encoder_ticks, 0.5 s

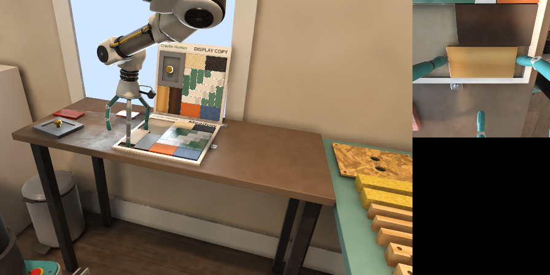R joints 35 80 -75 130 58 -60 -79, 349 -339 23, 3 11 -99, -69 72 6, 135, tips 0 -74 199, 65 38 200, -63 36 200. Torso joints 460. Base. Camera -523 -582 477, 88 -4 -47, -2 -100 5
2448,2961,1190,3524,2708,1364,1150,135,0,-74,199,65,38,200,-63,36,200,460,0,0,2048

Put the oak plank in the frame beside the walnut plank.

2472,2954,1206,3518,2810,1320,1112,134,0,-74,199,64,37,200,-63,36,200,460,0,0,2048
